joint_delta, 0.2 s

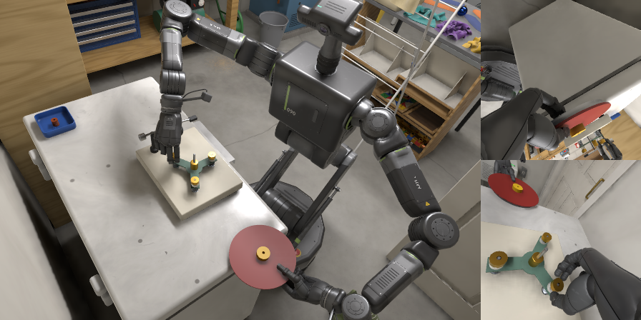R joints 127 61 -119 117 -86 46 -167, 469 -201 946, -1 0 -100, 75 66 -1, 26, tips 15 26 124, 24 67 125, 7 67 125, -10 40 66, -22 39 60. L joints 57 62 -66 75 146 -71 81, 491 253 856, 4 -97 24, -1 24 97, 10, tips 15 -35 124, 23 -59 125, 6 -60 125, -10 -43 56, -22 -41 51. Torso joints 224. Base. Camera 914 362 1756, -54 -38 -75, -67 74 10

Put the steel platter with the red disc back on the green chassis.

R508497492515451507589493t500505500i500496500m500495500r500500500l500500500 L497499502499506499496490t507454472i495531482m499525486r500500500l501501501
